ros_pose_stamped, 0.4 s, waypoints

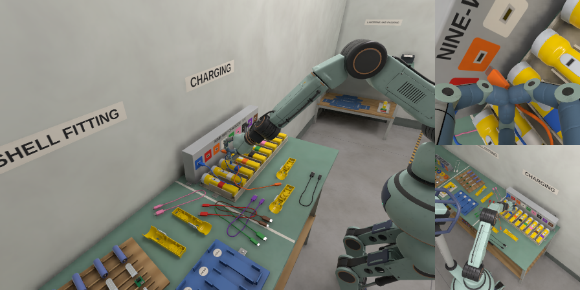R 666 220 103, 70 -2 -71, -71 -8 -70, 0, tips 0 -6 131, 7 4 133, -8 4 133. Base. Camera 198 924 679, 51 -68 -53, -81 -58 -4
pose: {position: {x: 0.6661, y: 0.2200, z: 0.1031}, orientation: {x: -0.678, y: 0.629, z: -0.286, w: 0.250}}
gripper: {position: 0.0000}
thumb: {thumb_x: 0.0000, thumb_y: -0.0061, thumb_z: 0.1311}
index: {index_x: 0.0073, index_y: 0.0042, index_z: 0.1327}
middle: {middle_x: -0.0081, middle_y: 0.0035, middle_z: 0.1328}
base: {forward: 0.0000, left: 0.0000, turn_left: 0.000}

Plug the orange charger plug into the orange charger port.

pose: {position: {x: 0.6688, y: 0.2195, z: 0.1031}, orientation: {x: -0.677, y: 0.630, z: -0.286, w: 0.251}}
thumb: {thumb_x: 0.0000, thumb_y: 0.0011, thumb_z: 0.1262}
index: {index_x: -0.0044, index_y: -0.0024, index_z: 0.1225}
middle: {middle_x: 0.0054, middle_y: -0.0030, middle_z: 0.1220}
base: {forward: 0.0003, left: -0.0003, turn_left: 0.000}
